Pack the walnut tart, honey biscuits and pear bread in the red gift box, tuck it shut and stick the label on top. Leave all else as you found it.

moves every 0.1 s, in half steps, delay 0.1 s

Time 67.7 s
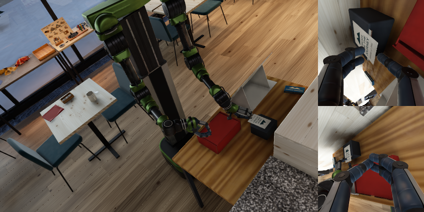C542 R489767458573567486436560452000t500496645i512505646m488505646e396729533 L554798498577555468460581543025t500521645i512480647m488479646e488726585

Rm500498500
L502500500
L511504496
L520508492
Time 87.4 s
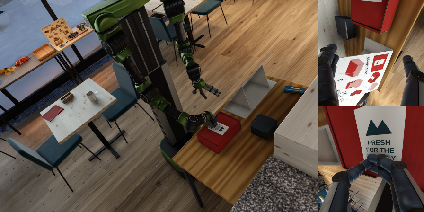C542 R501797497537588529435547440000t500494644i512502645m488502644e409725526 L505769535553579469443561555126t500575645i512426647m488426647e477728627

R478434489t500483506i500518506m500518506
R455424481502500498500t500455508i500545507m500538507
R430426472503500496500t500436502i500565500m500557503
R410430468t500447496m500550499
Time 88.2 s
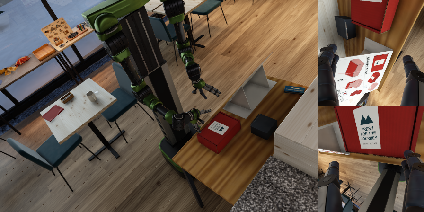C542 R482777490539587530435549442126t500424646i512573647m488572648e399728532 L505769535553579469443561555126t500575645i512426647m488426647e477728627

R386440490497500504500
R391444497
R418458500
Rt500501500
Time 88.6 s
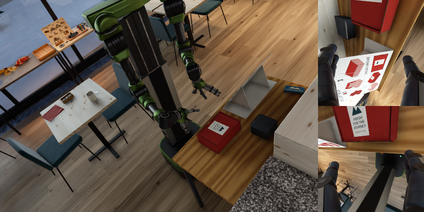C542 R467770489538588529435548441126t500424645i512574647m488574647e393729538 L505769535553579469443561555126t500575645i512426647m488426647e477728627

hold
R494496501
hold
hold
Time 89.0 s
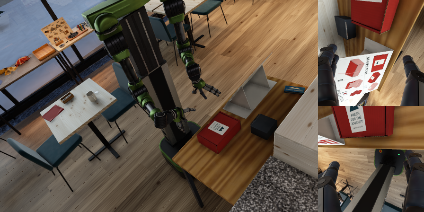C542 R462767489538588529435547441126t500425645i512574647m488574647e391729540 L505769535553579469443561555126t500575645i512426647m488426647e477728627

L498498502
hold
hold
R498500502
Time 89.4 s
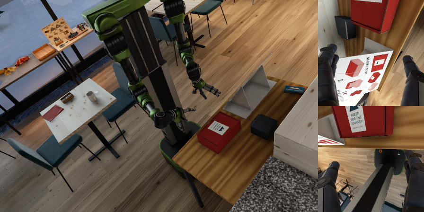C542 R461766489538588529434547441126t500425645i512574647m488574647e391729540 L505769535553579469443561555126t500575645i512426647m488426647e477728627

R498500502
hold
hold
hold
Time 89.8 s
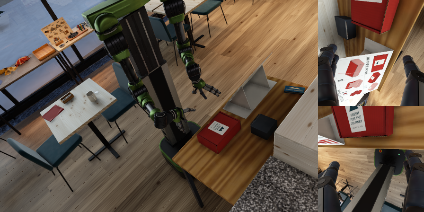C542 R461767489537588529434547441126t500425645i512574647m488574647e391729540 L505769535553579469443561555126t500575645i512426647m488426647e477728627

hold
hold
hold
hold
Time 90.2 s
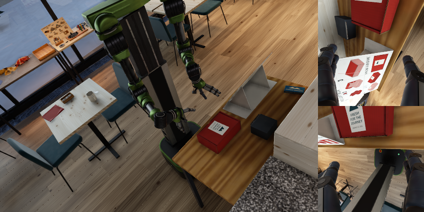C542 R461767489537588529434547441126t500425645i512574647m488574647e391729540 L505769535553579469443561555126t500575645i512426647m488426647e477728627

done
